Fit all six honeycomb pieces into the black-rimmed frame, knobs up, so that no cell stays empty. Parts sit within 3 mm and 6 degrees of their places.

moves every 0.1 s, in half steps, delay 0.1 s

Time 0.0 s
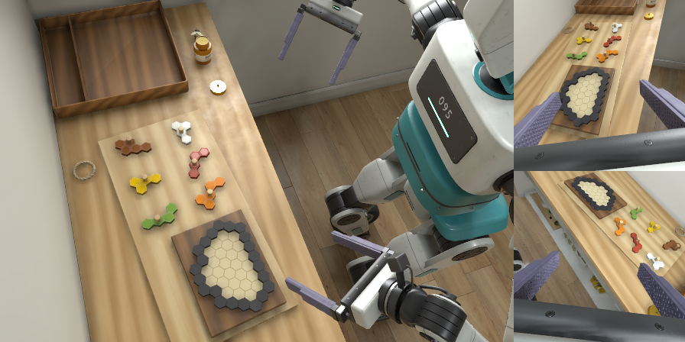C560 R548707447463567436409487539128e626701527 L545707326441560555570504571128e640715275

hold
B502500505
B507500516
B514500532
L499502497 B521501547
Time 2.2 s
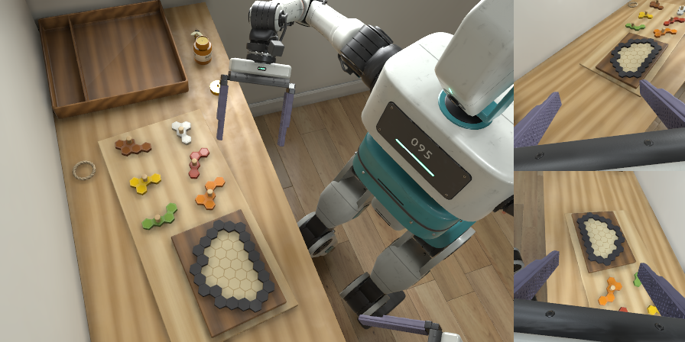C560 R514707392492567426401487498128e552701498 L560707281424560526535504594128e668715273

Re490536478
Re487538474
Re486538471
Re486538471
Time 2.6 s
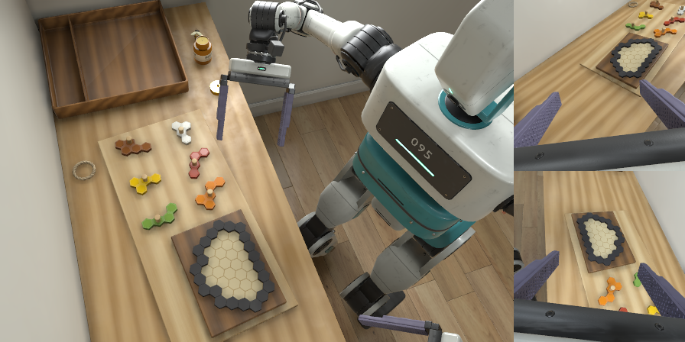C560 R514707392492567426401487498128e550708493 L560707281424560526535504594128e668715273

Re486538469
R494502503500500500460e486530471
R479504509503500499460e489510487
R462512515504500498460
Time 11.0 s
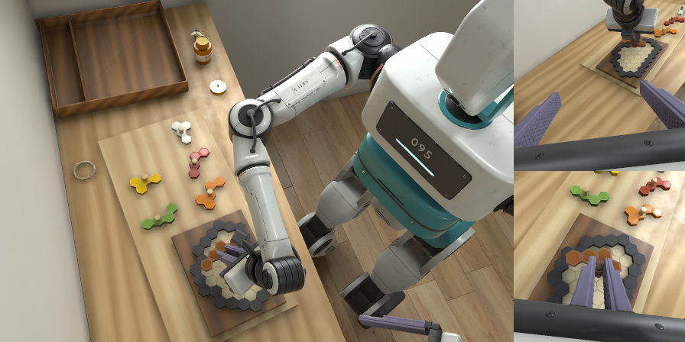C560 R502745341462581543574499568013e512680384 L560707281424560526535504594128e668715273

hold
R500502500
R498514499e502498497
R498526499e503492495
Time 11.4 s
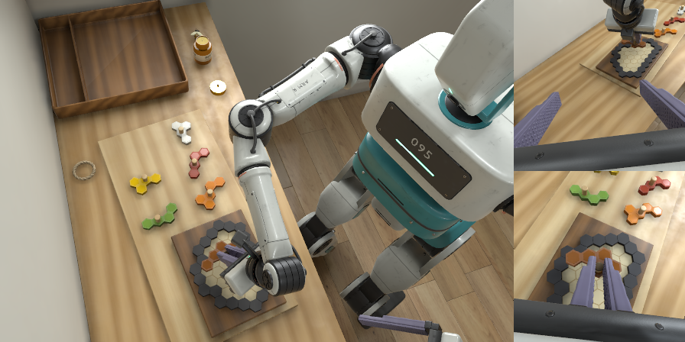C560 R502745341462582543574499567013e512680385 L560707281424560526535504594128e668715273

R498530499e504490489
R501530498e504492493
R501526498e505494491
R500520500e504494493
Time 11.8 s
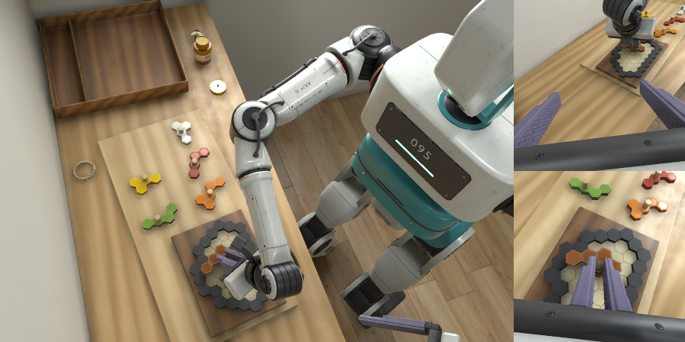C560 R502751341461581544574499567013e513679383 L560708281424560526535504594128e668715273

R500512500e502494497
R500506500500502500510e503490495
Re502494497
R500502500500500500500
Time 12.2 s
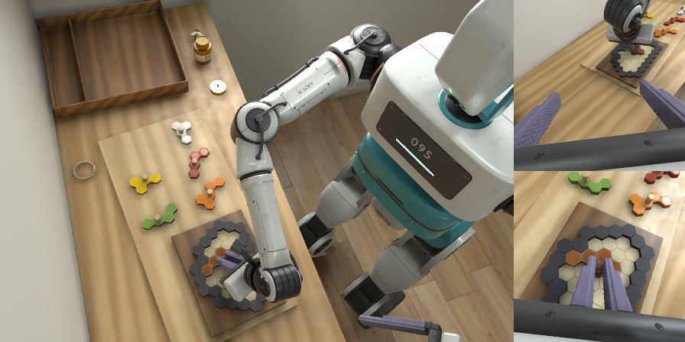C560 R502754341462581544574499567013e514677382 L560707281424560526535504594128e668715274

hold
hold
hold
R500476500e498480499
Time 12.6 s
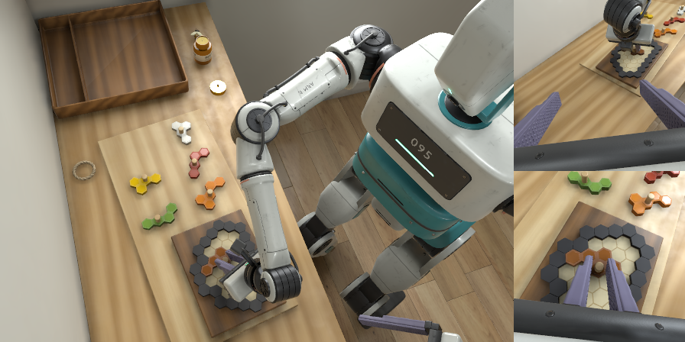C560 R502754341462581544574499567023e514677382 L560707281424560526535504594128e668715273

R500454504500500500523e495452501
R495450518500498500500e489444512
R486462536502496501500e480448530
R477478560502496501500e469460549
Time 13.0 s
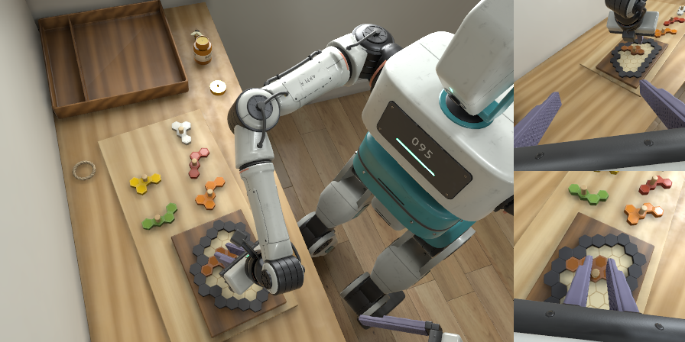C560 R501745343461581543573499568029e513669383 L560707281424560526535504594128e669715274

R472490581503494502500
R467494594502494504500
R467496598502492504500
R466498600505492503500
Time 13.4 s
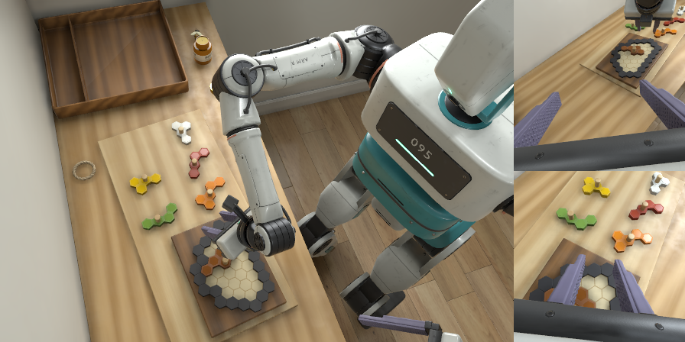C560 R494743361457580542570500572046e505662397 L560707281424560526535504594128e668715273

R466500600505492503500
R464500599504492505500
R465502597502494504500
R467504598503494502500
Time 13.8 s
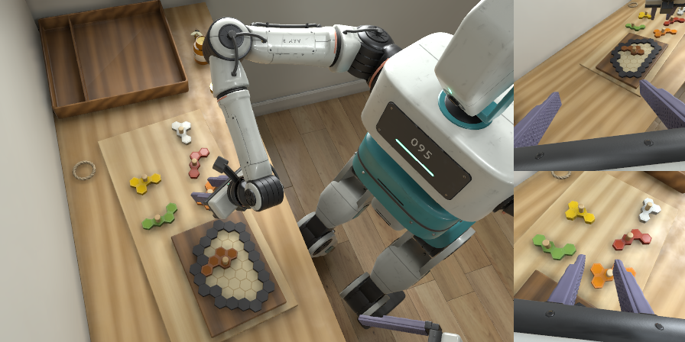C560 R487743383452577541565500576046e499659418 L560707281424560526535504594128e668715273

R466506600505492503500
R466508600504492505500
R467508598504492505500
R467510598502492504500e526528616
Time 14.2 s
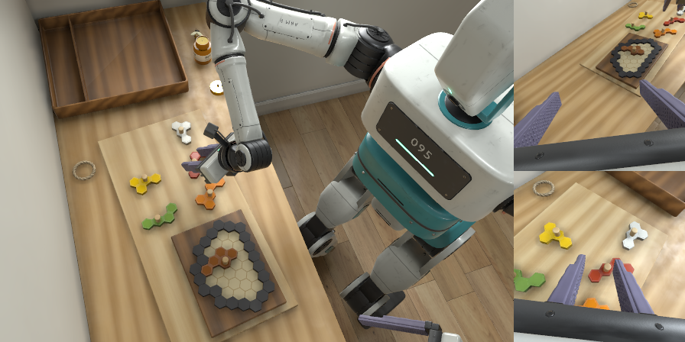C560 R479745405448575539560500580046e499659440 L560707281424560526535504594128e668715273

R465512597502492504500e538546623
R466514596502492504500e549544616
R470514589502494504500e554540603
R476512569502496504500e546530573
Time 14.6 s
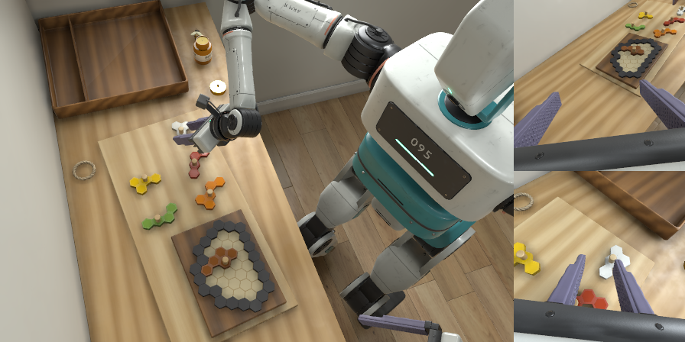C560 R471748426443574537555500583046e507666467 L560707281424560526535504594128e668715273

R485512547502496504500
R492506523
hold
R500500500
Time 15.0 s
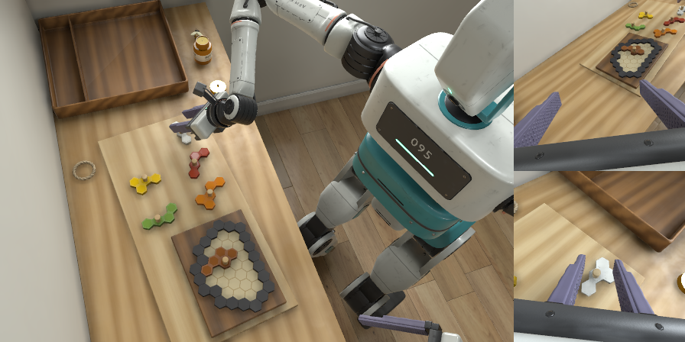C560 R468750435441572537553500585046e514671479 L560707281424560526535504594128e668715273

hold
R500502500500500500484
R499514497
R499526497
R499530497
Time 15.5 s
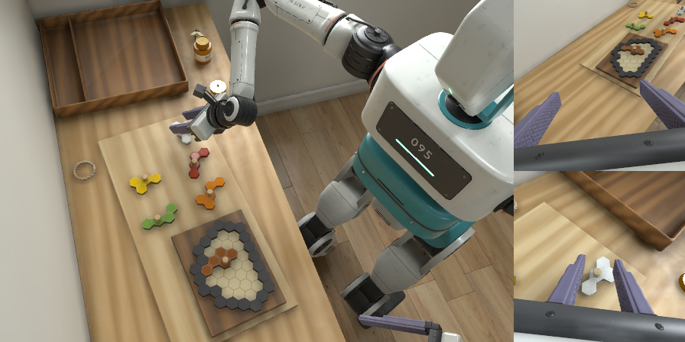C560 R468752434441572537553500585045e514671478 L560707281424560526535504594128e668715273

R500528500
R500518500
R500510500e500510500 Le500500500
R500506500e502508504
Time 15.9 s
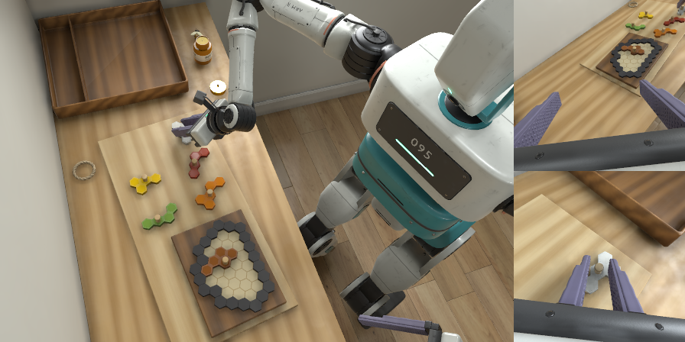C560 R468757434441572537553500585030e512672476 L560707281424560526535504594128e668715273

Re502504501
hold
R500500500500500500470
hold
hold
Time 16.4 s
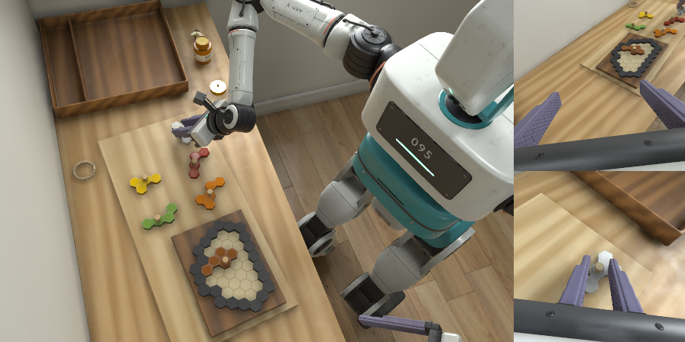C560 R468757434441572537553500585030e512673476 L560707281424560526535504594128e668715274

hold
hold
hold
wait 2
R500478500
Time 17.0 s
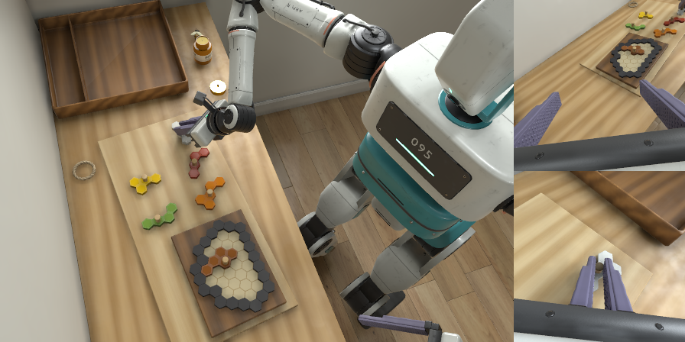C560 R468757434441572537553500585013e512673476 L560707281424560526535504594128e668715274

R501456498
R507444483500496500500
R509442464500492500500
R517458438500486500500
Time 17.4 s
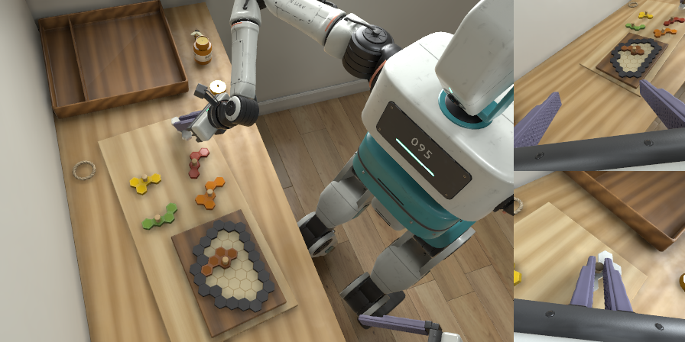C560 R469748432440572535551501586013e514672478 L560707281424560526535504594128e668715274

R523480419502482501500
R526490407502478501500e454490427 Le498500499
R530492400501476498500
R530492400500476500500
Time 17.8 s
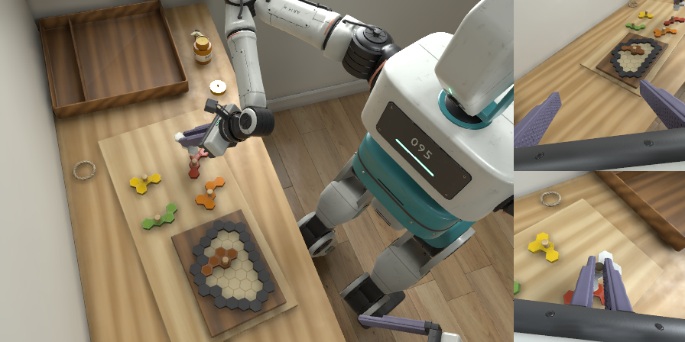C560 R474743414436572527538500592013e507670468 L560708281424560526535504594128e668715273

R530496400498476499500
R528496399498476499500e474494413
R528496399500476500500
R530496400500476500500
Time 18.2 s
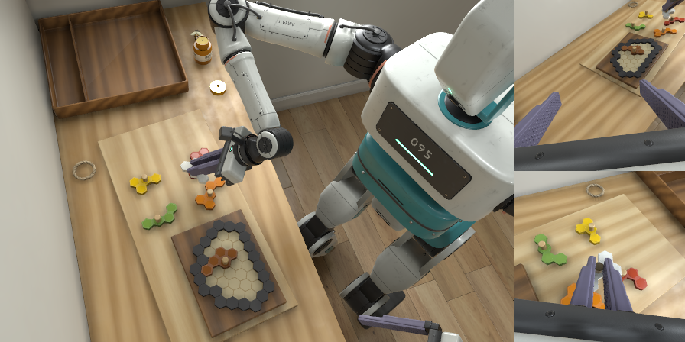C560 R481741391432572515521500598013e500669449 L560707281424560526535504594128e668715273

R531498398498476499500
R530500400498476499500
R530500400500476500500e499496417
R529500397500476500500
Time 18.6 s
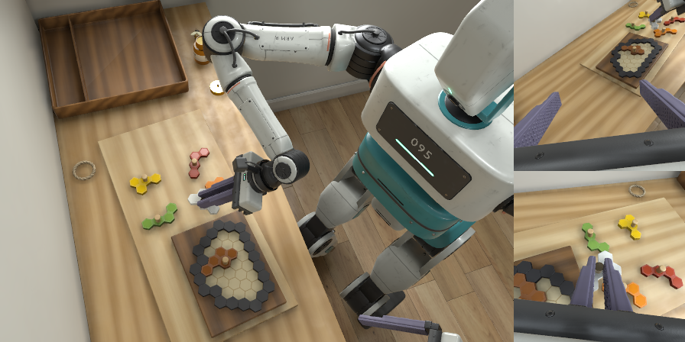C560 R488741369431572502503500600013e497670431 L560707281424560526535504594128e668715273

R531502398498474499500
R530506400498474499500
R530504400500476500500e514502432
R529504401500476500500e518498437
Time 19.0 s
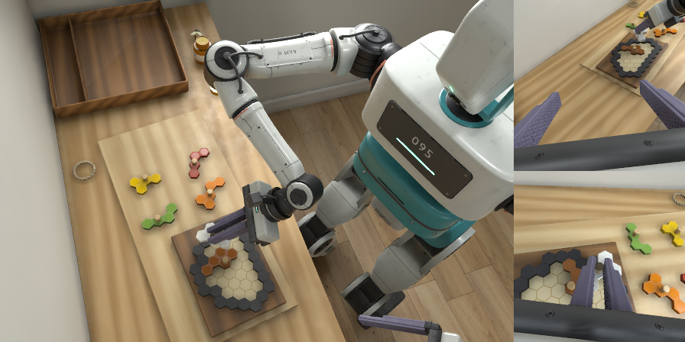C560 R495742347432572490485500599013e499670414 L560707281424560526535504594128e669715274

R527504409498478499500e516504444
R521506431498484499500e514504460
R515506453497488501500
R507506476
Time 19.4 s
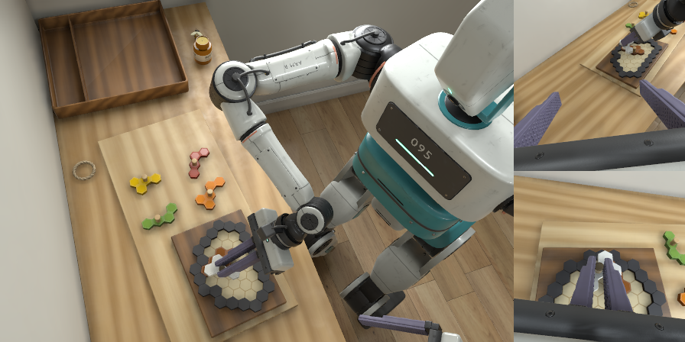C560 R500743329434572480471500596013e503670401 L560707281424560526535504594128e668715273

R501502494500498500500
hold
hold
R500500500
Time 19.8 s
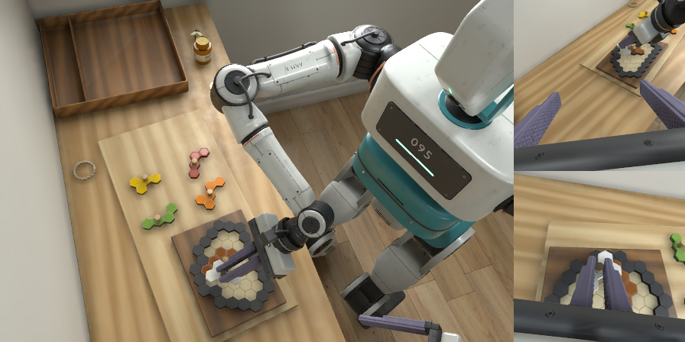C560 R501744327434572479469500595013e503671399 L560707281424560526535504594128e668715273

hold
R500510500
R499524502
R499534502
R502536501
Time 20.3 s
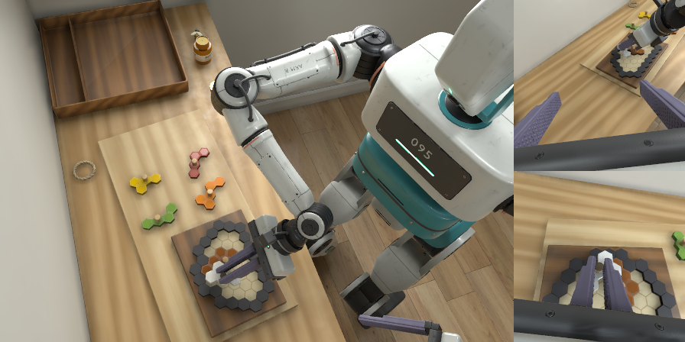C560 R501747327434572479470500595013e503672399 L560707281424560526535504594128e668715273

R501528498
R500522500
R500516500
R500510500
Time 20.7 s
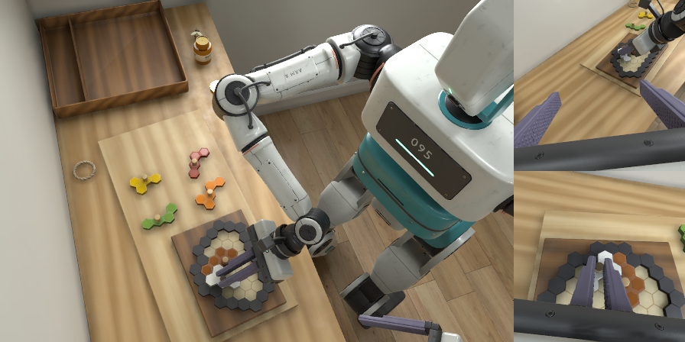C560 R501753327434572479470500595013e504676398 L560707281424560526535504594128e668715273

R502506501500500500510
R502502501
hold
hold
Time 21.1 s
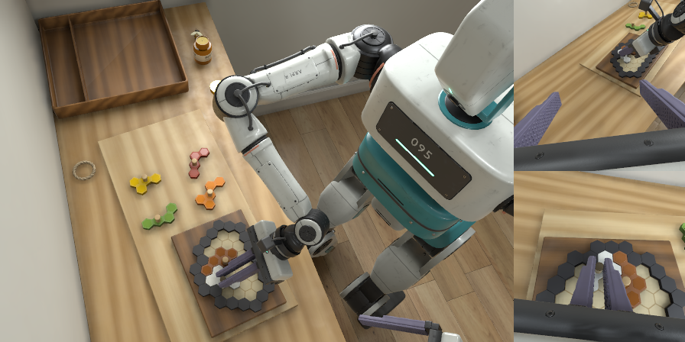C560 R501754327434572479470500595013e504677398 L560707281424560526535504594128e668715273

hold
hold
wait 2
R498476499
R496454502500500500523
